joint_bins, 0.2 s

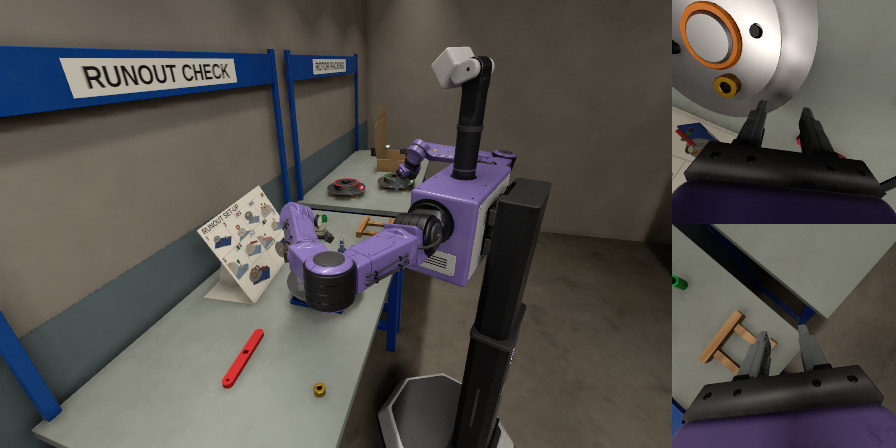R joints 119 98 69 130 38 98 24, 451 -420 1035, 45 -19 -87, -37 -93 1, 40. L joints 171 85 8 130 60 103 -127, 377 339 974, 1 -1 -100, -70 72 -1, 46. Torso joints 765. Base. Camera -216 905 1551, 56 -70 -43, -79 -61 -4

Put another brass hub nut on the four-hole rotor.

128 129 128 129 127 128 128 110 94 179 175 133 69 184 97 124 129 128 128 128
